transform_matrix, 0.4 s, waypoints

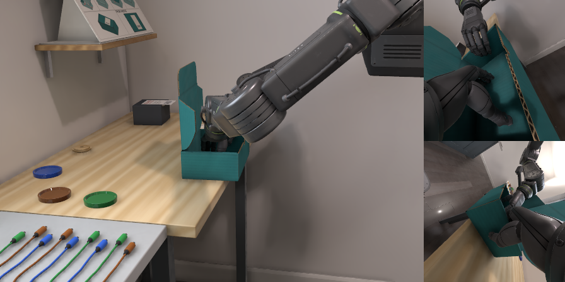R 513 -161 812, 35 30 -89, -28 94 21, 3, tips 14 40 101, 17 56 104, 4 56 104, -11 57 102, -24 59 92. L 490 -21 793, 7 0 -100, -46 89 -3, 81, tips 13 9 103, 18 -89 104, 4 -89 106, -11 -90 102, -24 -88 86. Base. Camera 20 1153 1221, 37 -89 -28, -93 -37 -3
right matrix: -0.895 -0.281 0.345 0.513 -0.178 0.937 0.300 -0.161 -0.408 0.207 -0.889 0.812; gripper: 0.003; thumb: 0.014 0.040 0.101; index: 0.017 0.056 0.104; middle: 0.004 0.056 0.104; ring: -0.011 0.057 0.102; little: -0.024 0.059 0.092
left matrix: -0.885 -0.460 0.069 0.490 -0.461 0.887 0.000 -0.021 -0.062 -0.032 -0.998 0.793; gripper: 0.081; thumb: 0.013 0.009 0.103; index: 0.018 -0.089 0.104; middle: 0.004 -0.089 0.106; ring: -0.011 -0.090 0.102; little: -0.024 -0.088 0.086
base: 0.000 0.000 0.000

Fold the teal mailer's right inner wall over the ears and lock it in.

right matrix: -0.891 -0.287 0.352 0.516 -0.179 0.934 0.309 -0.159 -0.417 0.212 -0.884 0.810; gripper: 0.000; thumb: 0.020 0.073 0.076; index: 0.017 0.036 0.097; middle: 0.004 0.051 0.102; ring: -0.010 0.052 0.100; little: -0.023 0.056 0.091
left matrix: -0.885 -0.461 0.067 0.492 -0.462 0.887 0.001 -0.022 -0.060 -0.030 -0.998 0.791; thumb: 0.017 0.006 0.103; index: 0.018 -0.090 0.104; middle: 0.004 -0.090 0.105; ring: -0.010 -0.090 0.102
